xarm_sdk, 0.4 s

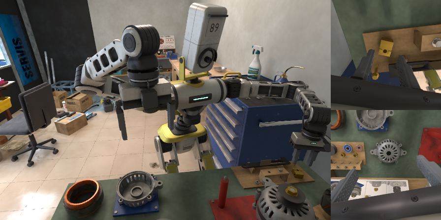R 401 -320 359, 0 0 -100, 0 100 0, 110. L 434 289 82, 0 0 -100, -56 -83 0, 42. Base. Camera 786 -406 594, -86 30 -42, 34 94 -3
right.set_servo_cartesian([400.8, -319.8, 358.6, 179.9, 0.0, 179.9])
right.set_gripper_position(850)
left.set_servo_cartesian([433.6, 288.8, 82.4, 179.9, 0.0, -33.8])
left.set_gripper_position(324)
base.move(0.0, 0.0, 0.0)

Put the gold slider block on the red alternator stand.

right.set_servo_cartesian([400.6, -319.5, 358.6, 179.9, 0.0, 180.0])
left.set_servo_cartesian([433.4, 290.0, 45.8, 179.9, 0.0, -33.9])
base.move(-0.2, 0.0, 0.0)
